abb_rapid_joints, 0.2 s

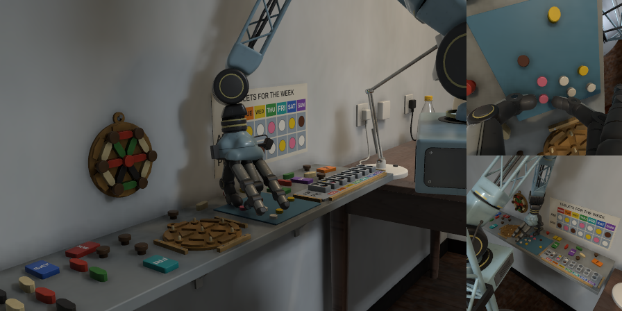R joints 39 43 37 124 -39 33 -114, 548 -45 12, -12 9 -99, -77 62 15, 24, tips 0 -25 158, 30 125 157, 0 23 160, -30 125 157. Torso joints 490. Camera 169 947 340, 37 -91 -19, -93 -37 -4
MoveAbsJ [38.9,43.3,37.4,124.2,-39.5,33.4,-113.6], vmax, fine, tool0;
g_MoveTo 24.3;
Set_thumb [0.0,-24.7,157.6];
Set_index [30.3,124.5,157.1];
Set_middle [0.0,22.8,160.3];
Set_ring [-30.3,124.6,157.0];
Set_torso [489.7];

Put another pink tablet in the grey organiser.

MoveAbsJ [38.6,43.5,37.0,124.2,-39.7,33.1,-113.3], vmax, fine, tool0;
g_MoveTo 24.4;
Set_thumb [0.0,-25.0,157.7];
Set_index [30.3,123.8,157.4];
Set_middle [0.0,22.9,160.2];
Set_ring [-30.3,124.5,157.1];
